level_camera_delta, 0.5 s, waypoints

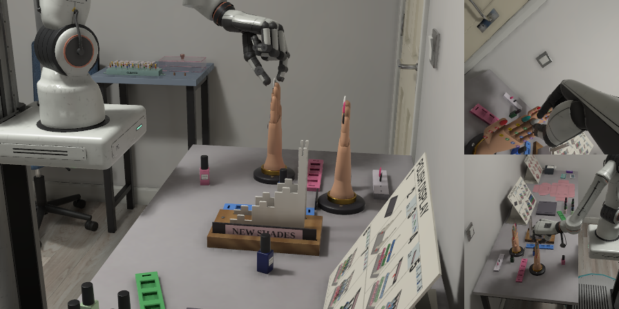R 102 355 1614, 23 89 -39, 92 -33 -22, 4, tips 22 48 176, 23 84 178, 9 62 93, -14 58 83, -31 58 75. Base. Camera 627, 0 33 94, 100 1 0

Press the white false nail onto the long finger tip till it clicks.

R500494499504499503501t499500501i498501501m500500510r500499508l501499507 B500500500
